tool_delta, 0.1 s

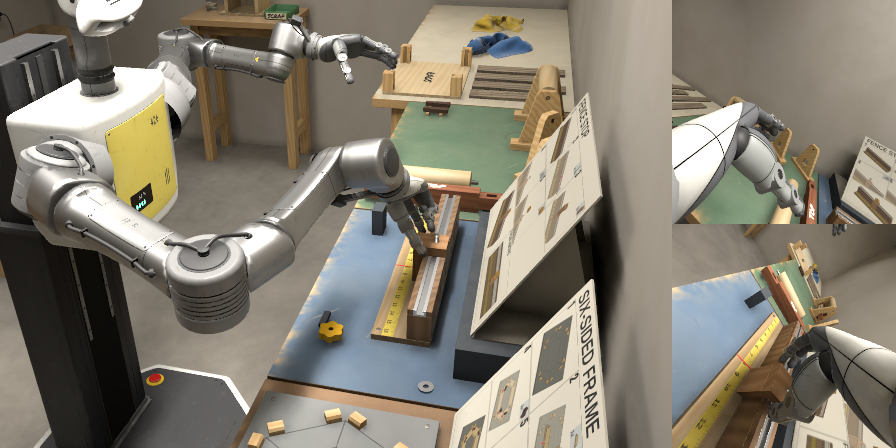R 145 655 1105, 41 90 -10, 25 -1 97, 66, tips 12 10 134, 26 92 136, 7 92 135, -11 44 71. L 73 486 1603, 54 38 -75, -84 22 -49, 104, tips 9 10 133, 25 -112 135, 6 -113 135, -11 -113 131. Base. Camera 750, -1 49 87, 100 2 0

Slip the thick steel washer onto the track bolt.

R495501478500500500501t500500500i500500500m500500500r500500500 L500500500500500500500 B500500500
